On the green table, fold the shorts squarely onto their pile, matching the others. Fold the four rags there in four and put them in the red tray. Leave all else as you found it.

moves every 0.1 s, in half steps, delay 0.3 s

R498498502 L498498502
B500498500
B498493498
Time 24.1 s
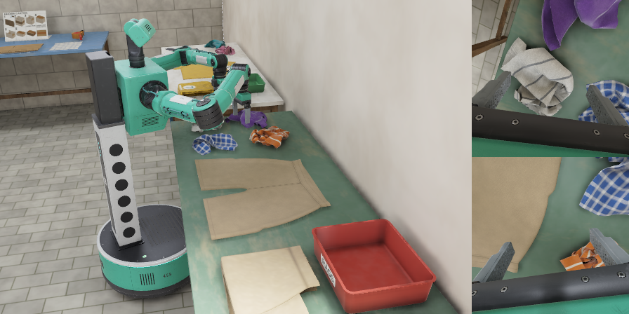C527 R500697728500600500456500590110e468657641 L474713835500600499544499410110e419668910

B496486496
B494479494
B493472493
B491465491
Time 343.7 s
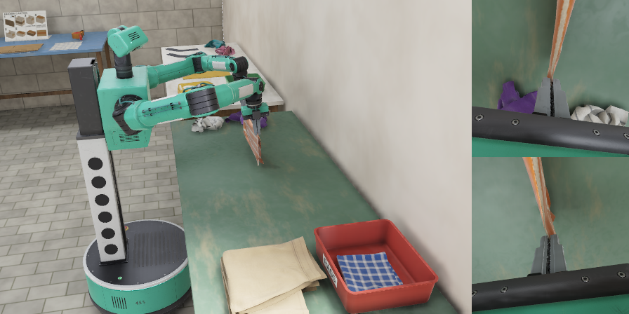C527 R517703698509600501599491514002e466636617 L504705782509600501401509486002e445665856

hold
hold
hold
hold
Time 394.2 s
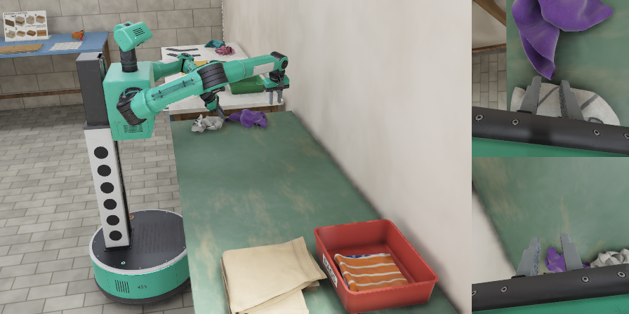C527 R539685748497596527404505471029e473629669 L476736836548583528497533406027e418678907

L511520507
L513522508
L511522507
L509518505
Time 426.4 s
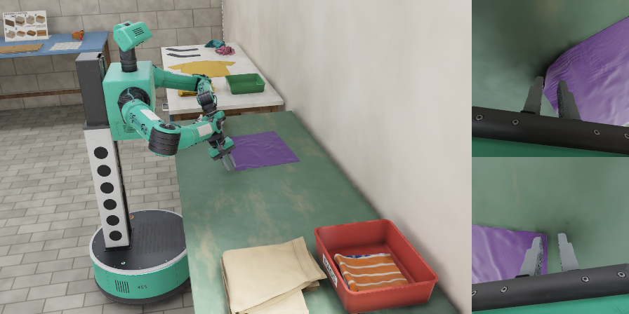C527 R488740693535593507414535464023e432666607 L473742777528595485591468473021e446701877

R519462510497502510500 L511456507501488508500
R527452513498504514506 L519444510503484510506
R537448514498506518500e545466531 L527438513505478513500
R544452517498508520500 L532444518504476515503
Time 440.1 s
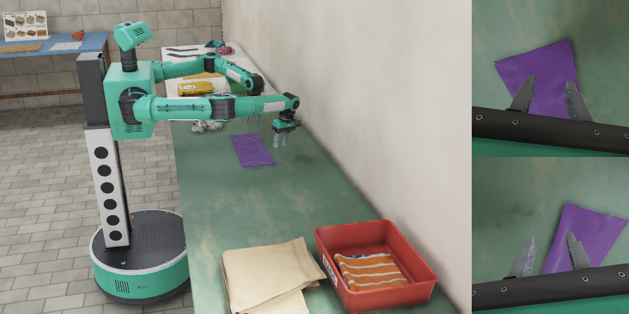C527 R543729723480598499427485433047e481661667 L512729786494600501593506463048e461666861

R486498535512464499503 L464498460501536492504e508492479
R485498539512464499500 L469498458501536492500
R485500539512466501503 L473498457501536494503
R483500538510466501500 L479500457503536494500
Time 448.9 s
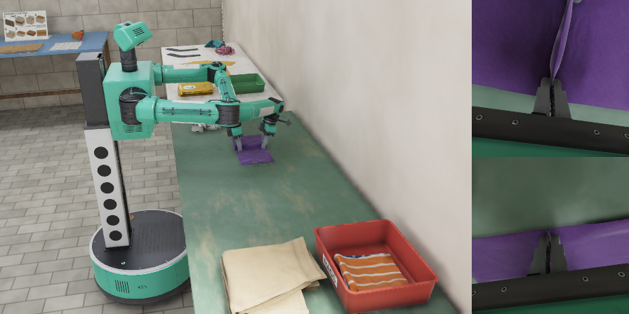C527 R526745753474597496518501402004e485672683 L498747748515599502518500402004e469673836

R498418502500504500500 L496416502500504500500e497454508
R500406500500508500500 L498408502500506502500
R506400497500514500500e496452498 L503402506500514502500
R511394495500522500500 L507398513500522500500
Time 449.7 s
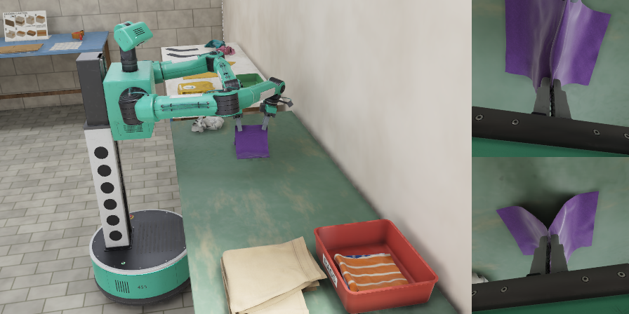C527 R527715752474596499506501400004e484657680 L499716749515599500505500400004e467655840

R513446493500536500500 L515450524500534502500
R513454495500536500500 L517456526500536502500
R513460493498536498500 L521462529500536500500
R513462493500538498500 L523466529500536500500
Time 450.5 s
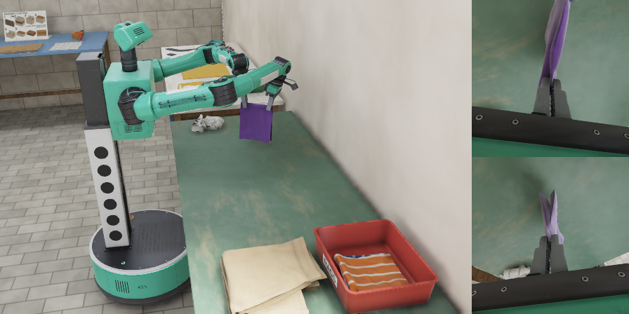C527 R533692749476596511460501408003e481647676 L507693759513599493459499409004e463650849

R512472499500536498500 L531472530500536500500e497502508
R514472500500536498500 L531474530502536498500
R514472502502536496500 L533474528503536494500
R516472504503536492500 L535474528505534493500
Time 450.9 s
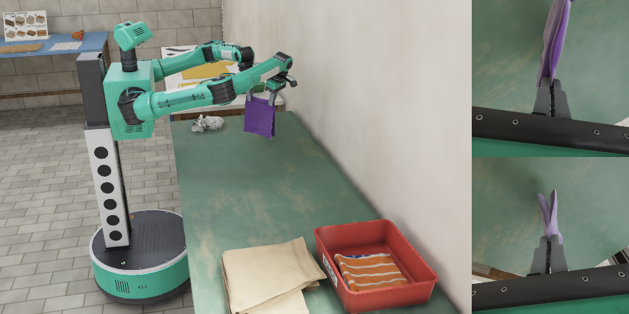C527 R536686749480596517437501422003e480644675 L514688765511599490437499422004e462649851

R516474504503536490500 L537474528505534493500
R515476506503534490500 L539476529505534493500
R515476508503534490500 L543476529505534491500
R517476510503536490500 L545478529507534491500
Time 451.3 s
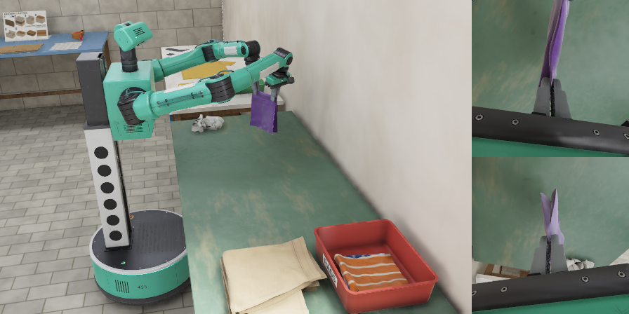C527 R539681750488597523420504440003e479641673 L522683771512599489420503441004e462648851

R517478512503536490500e494478503 L547478530507534491500
R516480514503534490500 L547480528505534491500
R515482514503530490500 L545482525505530491500
R513486512503528492500 L540486521505526493500
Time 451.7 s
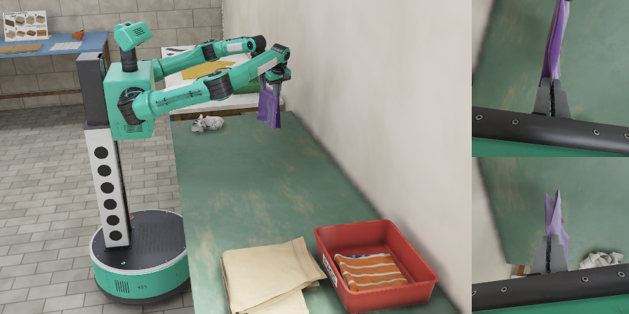C527 R543676752500596527408510463003e477637672 L531678776515598489408510463004e462647850

R509490509503520494500 L528490515503520494500e504496484
R505490507500514496500 L519494510502514496500e501496488
R500494504 L509496507
hold
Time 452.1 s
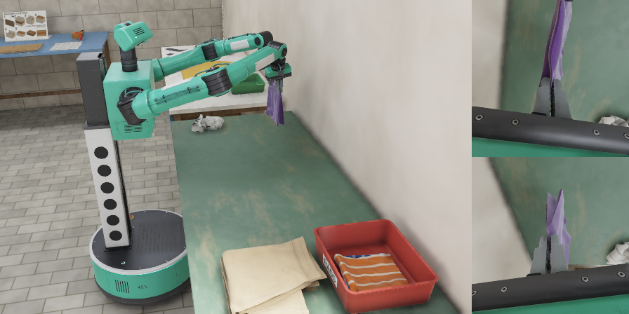C527 R546674755511595528403516483003e476634672 L541675781518598488403516483004e463646847

hold
hold
hold
hold
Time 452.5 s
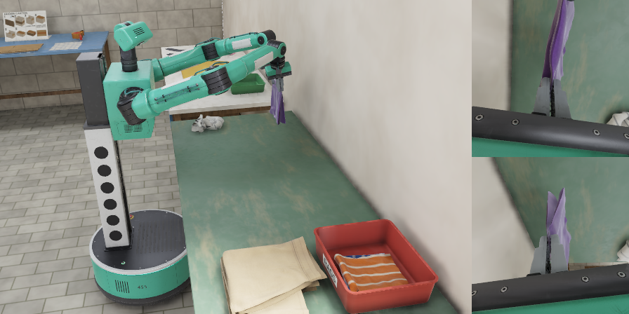C527 R546673755513595528402517487003e476634672 L543675782518598488402517487004e463645847

hold
hold
hold
hold
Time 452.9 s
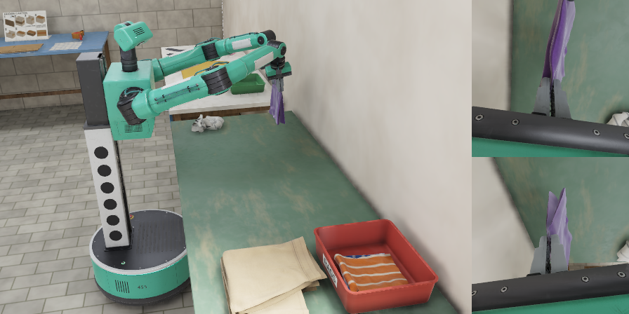C527 R546673755513595528402517487003e476634672 L543675782519598488402517487004e463645847

hold
hold
hold
hold
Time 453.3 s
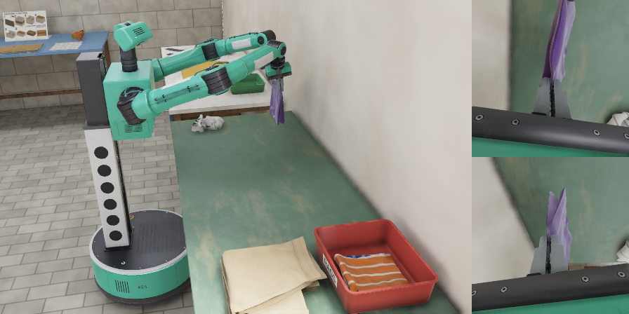C527 R547673755513595528402517487003e476634672 L543675782518598488402517487004e463645847

hold
hold
B500498500
B500495500
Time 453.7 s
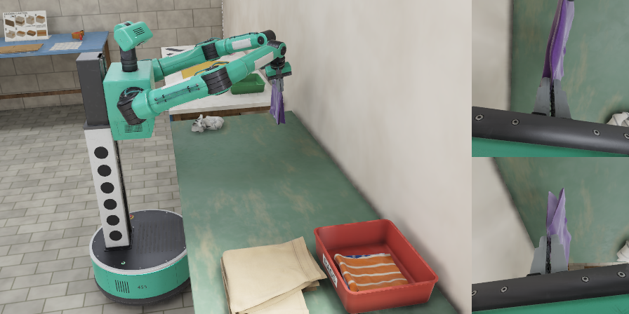C527 R546673755513595528402517487003e476634672 L543675782518598488402517487004e463645847

B500490500
B501485500
B501480500
B501475501
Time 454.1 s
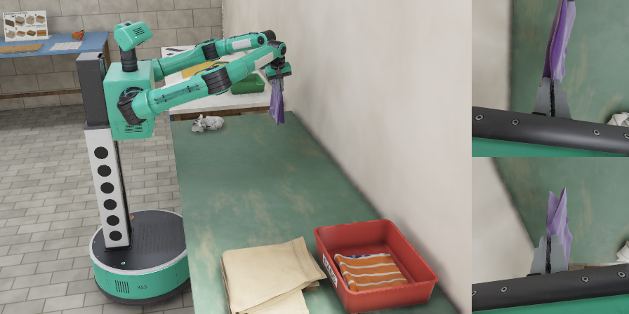C527 R547673754513595528402517487003e476634671 L543675781519598488402517487004e463645845

B501470501
B501466501
B501462500
B501457500
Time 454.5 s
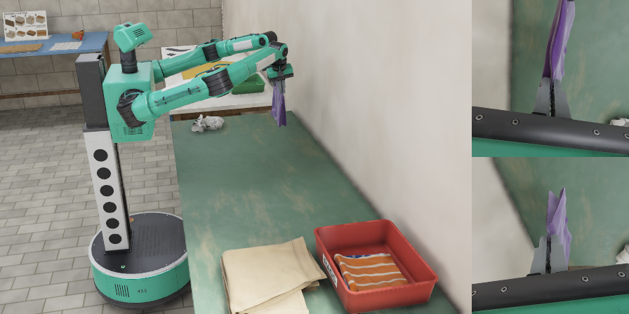C527 R548673746513595528402517487003e478634661 L544675772518598488402517487004e465645835

B502453501
B502450501
B502446501
B502442501
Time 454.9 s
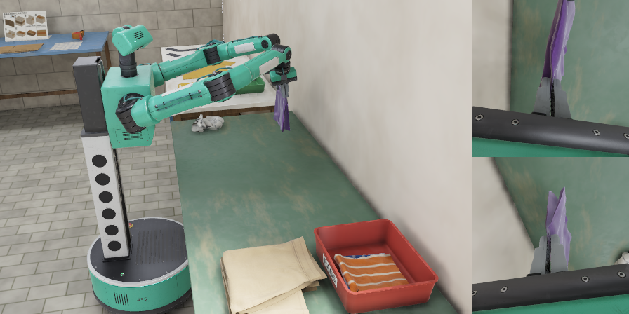C527 R551673729513595528402517487003e481634644 L547675756519598488402517487004e468645818

B502439501
B502436501
B502433501
B503431501
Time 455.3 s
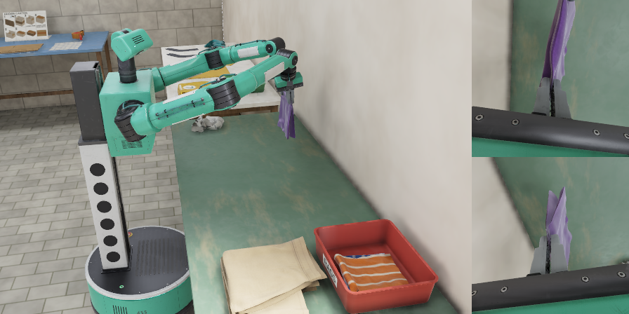C527 R555673707513595528402517486003e486634620 L551675734519598488402517487004e471645794

B503428501
B503426501
B502425501
B502424501
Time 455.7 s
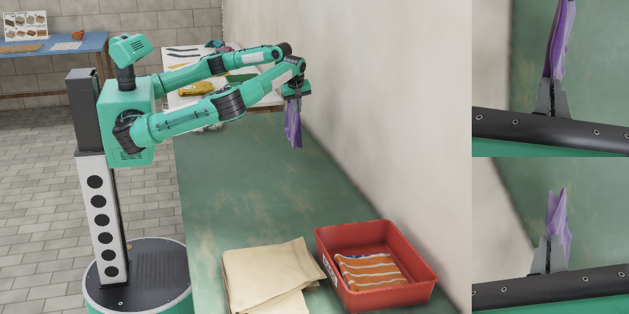C527 R560673680513595528402517486003e491634592 L556675706519598488402517486004e476645766

B503423501
B503422501
B503422501
B503422502
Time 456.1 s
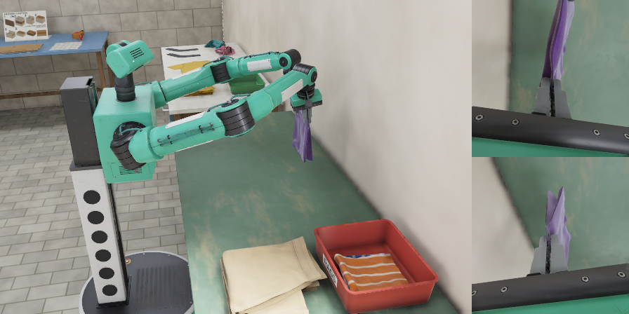C527 R565673649513595528402517486003e497634561 L561675675519598489402517486004e481645735

B503422502
B502423501
B502423501
B503425501
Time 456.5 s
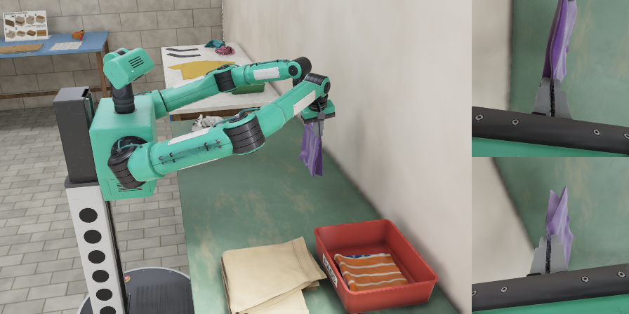C527 R571673617512595528403517485003e503634530 L567675644519598489403517485004e487645703

B503427501
B502429501
B502431501
B503434501
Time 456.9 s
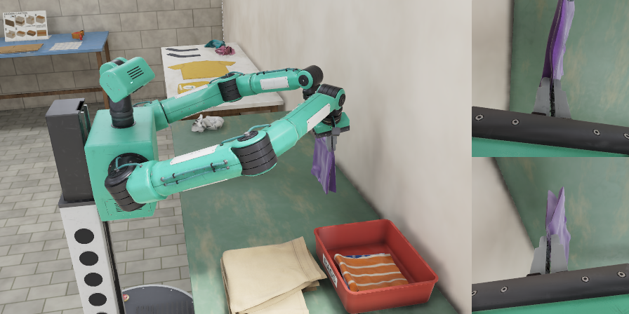C527 R577673586512595528403517485003e509634499 L572674613519598489403517485004e492645672

B503436501
B502438501
B502442501
B502446501
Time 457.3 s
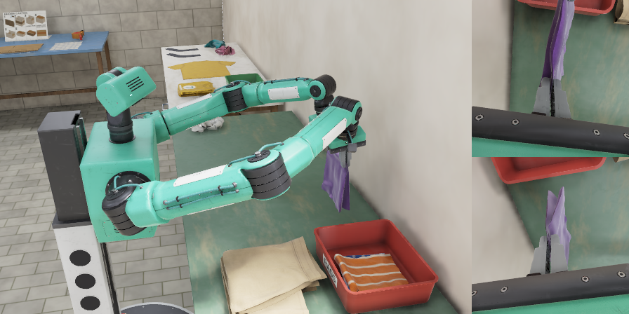C527 R582673559512595528403517485003e514634471 L578674585519598489403517485004e497645645

B502449501
B501454501
B501458501
B501461500
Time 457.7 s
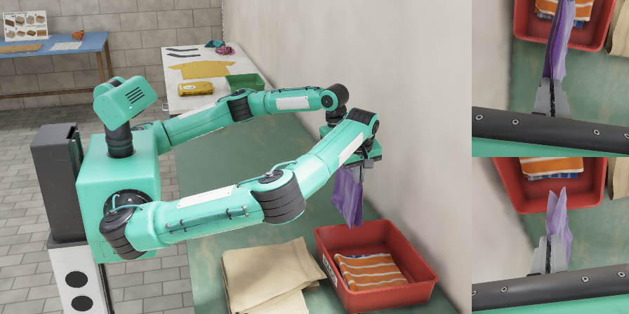C527 R587673535512595528403517485003e519634449 L582675562519598489403517485004e501645622

B501466500
B501471500
B501475501
B501480501
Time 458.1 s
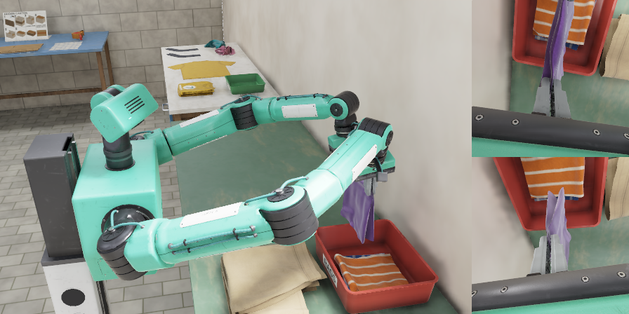C527 R590673517512595528403517484003e522634433 L586675543519598489403517484004e504645606

B501485500
B500490500
B500495500
hold
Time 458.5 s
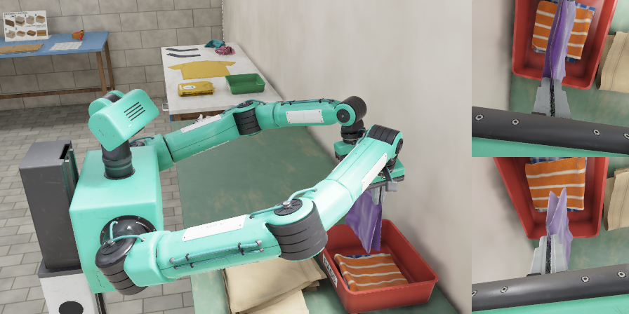C527 R592673509512595528403517484003e524634424 L587675536519598489403517484004e506645598

hold
hold
hold
hold
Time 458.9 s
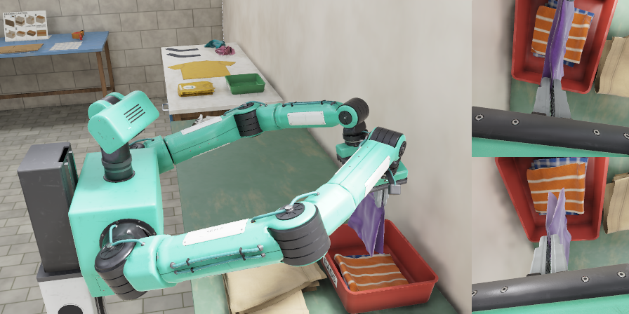C527 R592673508512595528403517484003e524634423 L588675534519598489403517484004e506645597

hold
hold
hold
hold
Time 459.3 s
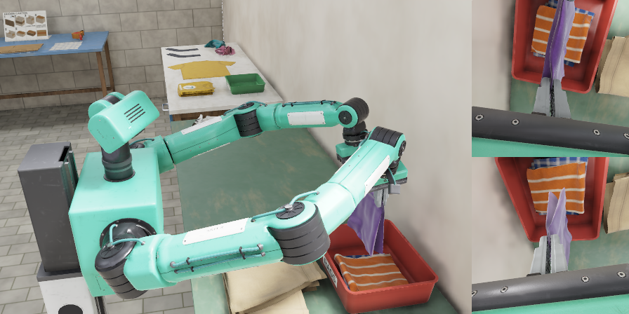C527 R592673508512595528403517484003e524634423 L588675534519598489403517484004e506645597

hold
hold
R504500500500500498500 L504500500500500498500
R514504502500500496500 L514504502500500496500
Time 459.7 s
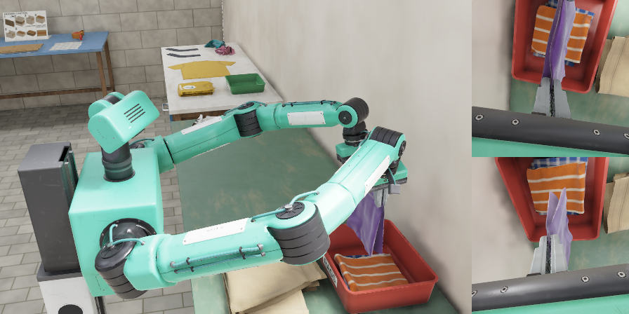C527 R592673508512595528403517484003e524634423 L588675534519598489403517484004e506645597

R526512501501500494500 L524512501501500494500
R534516502501500492500 L534516502501500492500
R542522501501498490500 L542522503503498490500
R546526501501498488500 L544526501503498488500
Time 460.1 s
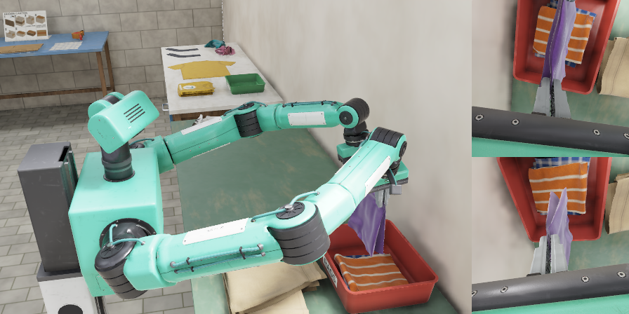C527 R594674508514595528403519484003e525635424 L590675534520597489403519484004e507646595

R546530499502500486500 L546530501502500486500
R544532501502500486500 L546532503502500486500
R544536501504500486500 L544534501502500486500
R546538499504500486500 L546538501504500486500
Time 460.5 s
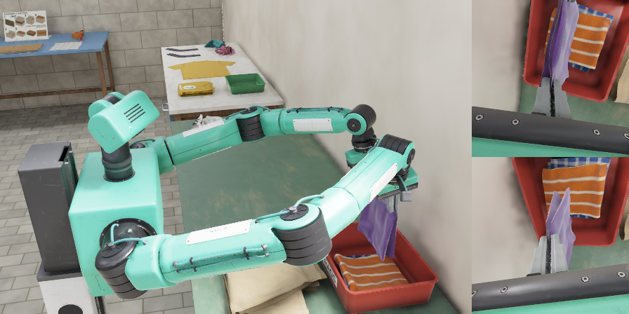C527 R604679508520593530405525483003e527639427 L599681534527596491405525484004e509649591

R544542499501500488500 L544542501504500486500
R540542501501500488500 L538546500501500488500e511524473
R526548501501500488500 L526548503501500488500
R510550501501500488500 L512548501501500490500
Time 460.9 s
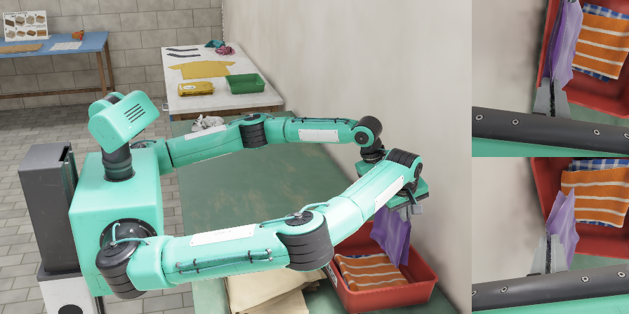C527 R615689508529590531408535484003e529645429 L611690534537593492408535484004e511654586

R494548499 L496550500501500492500
R482544496500500496500 L482544498
R464540494 L464540496
R451534492 L450534494
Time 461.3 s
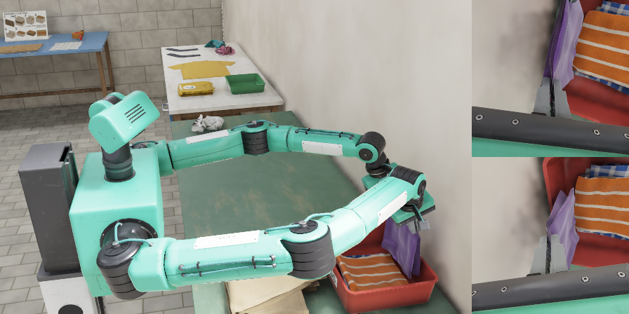C527 R619698508535588532410541484003e530650428 L615700534542590493410541484004e511660587

R449534492500500502500 L446534494500500502500e492514535
R453538492499500506500 L450538494499500506500e495512522
R457542493499500506500 L457544493499500506500
R457544491499502506500 L459546493499500506500
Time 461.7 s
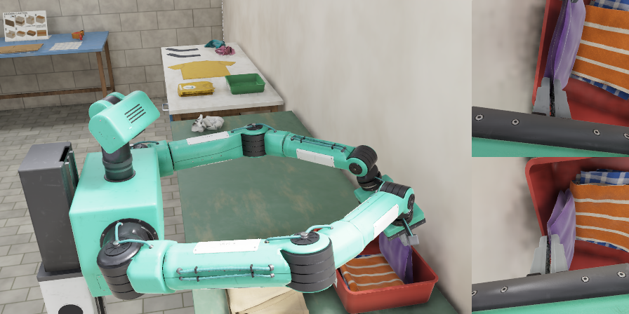C527 R612707507536588532411542484003e529651420 L607708533544590493411542484004e509663596

R457542493499500506500 L457542493499500506500
R455540493499500508500e499510490 L454540495499500508500
R455540493499500510500 L455540493499500510500
R455538493499500512500 L454538495499500512500
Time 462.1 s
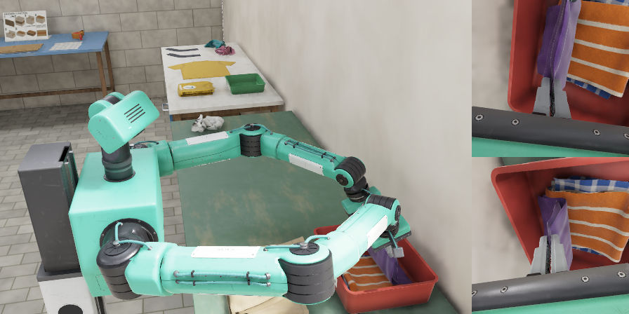C527 R603716505532589532409538484003e528654415 L599717531540591493409538484004e508667601

R453538492496500514500 L453538492498500514500
R451534492496500514500 L453534492496500514500
R455528493496500514500 L455526493496502514500
R459520493498500514500 L458520495498502514500e498510504
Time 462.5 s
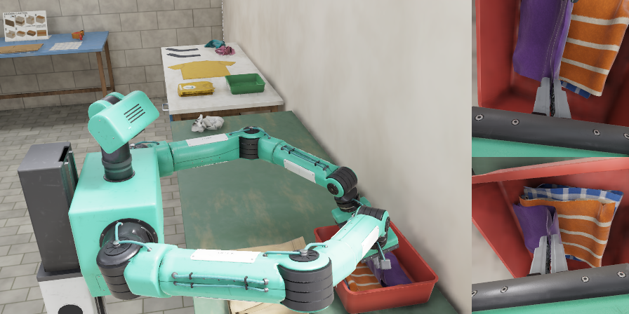C527 R594725504525592531406531484003e527655412 L589726530533594492406531483004e507671603

R468514494499500510500 L468514496499500510500e500504500
R478508495499500508500 L478508497499500508500
R488504499 L486504498
hold
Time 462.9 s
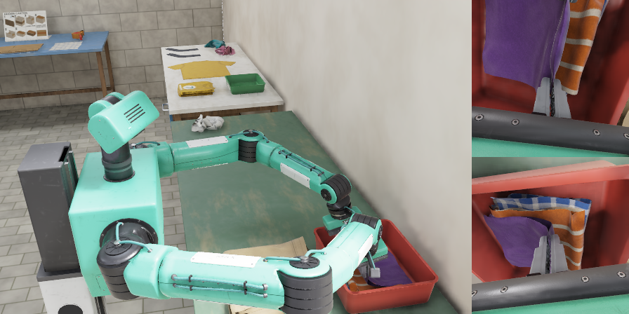C527 R585731502516594529404522483003e527657410 L580732528523597490404522483004e506673605

hold
hold
hold
hold
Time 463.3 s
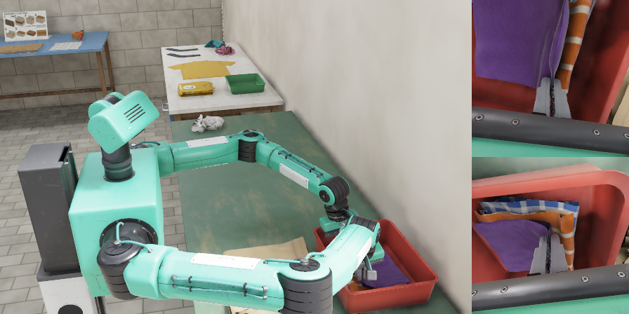C527 R583732502514595529403519483003e527657410 L578733528521597489403519483004e506674605

R492498499500502500510 L494498499500500500510
R488498499500502500514 L488498499500500500515
R486496498500500502500 L486498498500500502500
R486496498500500504500 L486498498500500504500
R484498498497500506500 L484498498499500506500
R482498498497500508500 L482498498497500508500
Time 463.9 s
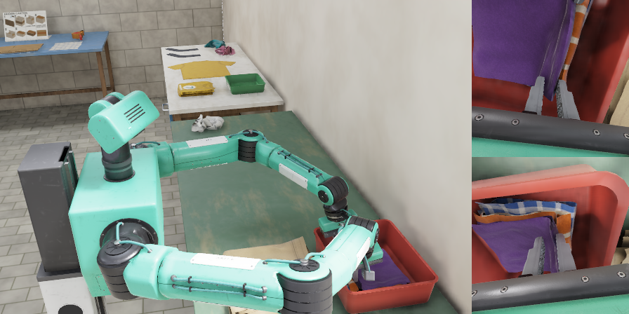C527 R582731501513595529403518483017e526657409 L577733528520597489403518483019e506674606

R480496500499500512500 L480498498497500512500
R482496498498500514500 L480496498498500514500
R482494498498500514500 L482492496498500514500
R484490498498500514500 L486490498496500514500
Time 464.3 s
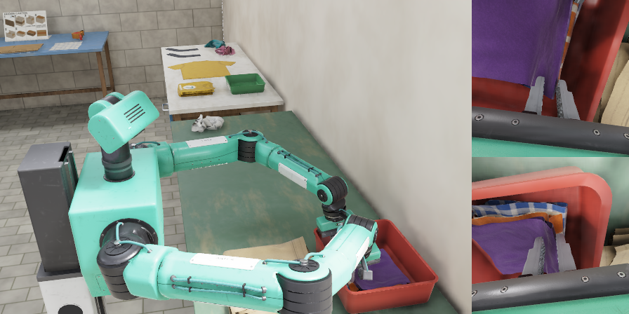C527 R579731501508596527402512483017e526657409 L574733527515598488402512483019e506674606

R488480499497500510500 L488482499497500510500
R494472501497500506496 L494472501499500506496
R500460502500500504500 L502458502500500504500
R508452501500500504494 L506452503500500504491
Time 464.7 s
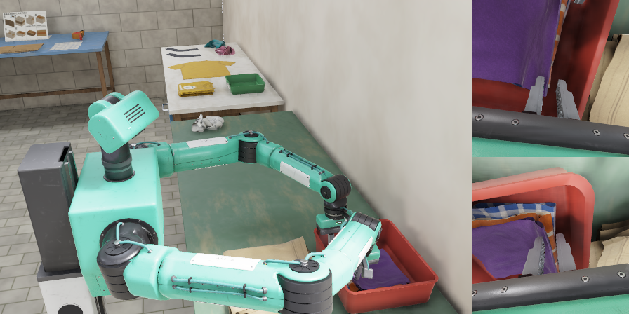C527 R576730500498597526401503483017e526657410 L571731527505599486402503483019e506674605

R514454502 L510456503e508478487
R514464504500500502493e503494512 L512466503500500502494e506480485
R510480503e504490517 L510478503
R504490502e503494512 L506488501
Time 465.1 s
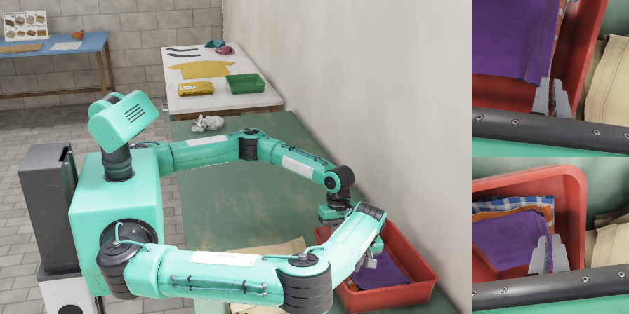C527 R578721501496597526401500483007e526654411 L572723527503599486401500483006e507670603

Re503500508
hold
hold
R498498500
